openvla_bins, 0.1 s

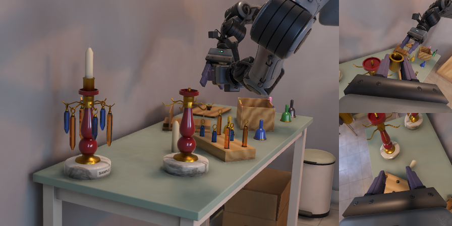R 140 -98 1772, -37 86 -35, -84 -15 52, 56. L 139 -107 1566, -31 -4 95, 95 -2 31, 33. Base. Camera 518, 4 -98 -22

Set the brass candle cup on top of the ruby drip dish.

128 128 128 128 128 128 152 121 128 128 128 128 128 72 128 128 128
